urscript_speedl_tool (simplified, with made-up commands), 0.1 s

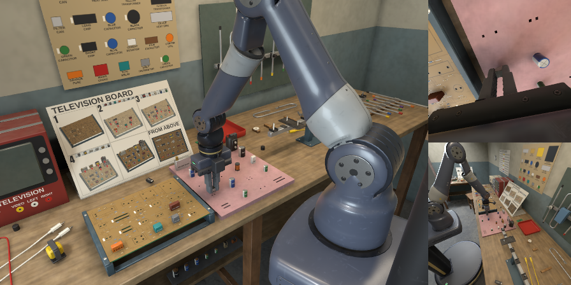R -26 535 721, 0 100 0, 82 0 57, 13. Base. Camera 564, -2 47 88, 100 4 0

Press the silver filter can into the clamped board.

speedl(in_tool([0.021, -0.144, -0.120, 0.00, 0.00, 0.00]), a=5)
rq_move(255)
set_base([0.000, 0.000, 0.00])
